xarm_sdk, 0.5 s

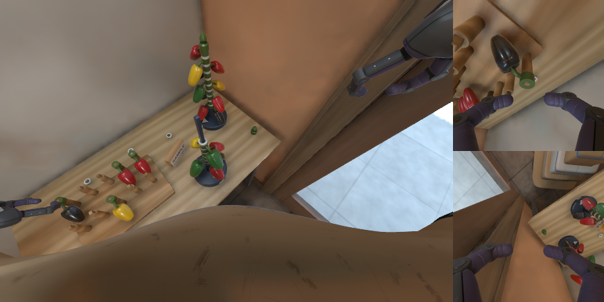R 287 -279 1219, 15 0 -99, -4 100 0, 39, tips 0 -28 130, 0 27 131. L 200 552 903, 48 -8 -88, 17 98 0, 40, tips 0 28 130, 0 -28 130. Base. Camera 77 -2 1437, 45 -3 -89, -6 -100 0
right.set_servo_cartesian([287.0, -278.9, 1218.5, -179.9, 8.8, -177.9])
right.set_gripper_position(264)
right.move_thumb(0.0, -28.4, 129.9)
right.move_index(0.0, 27.4, 130.8)
left.set_servo_cartesian([199.7, 552.5, 903.3, 179.9, 28.9, 169.9])
left.set_gripper_position(267)
left.move_thumb(0.0, 28.4, 129.6)
left.move_index(0.0, -27.8, 130.3)
base.move(0.0, 0.0, 0.0)

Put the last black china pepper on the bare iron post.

right.set_servo_cartesian([287.2, -278.7, 1218.5, -180.0, 8.7, -177.8])
right.set_gripper_position(266)
right.move_thumb(0.0, -28.1, 130.4)
right.move_index(0.0, 28.1, 130.7)
left.set_servo_cartesian([211.0, 548.4, 865.7, 179.9, 29.4, 169.9])
left.set_gripper_position(266)
left.move_index(0.0, -28.4, 130.2)
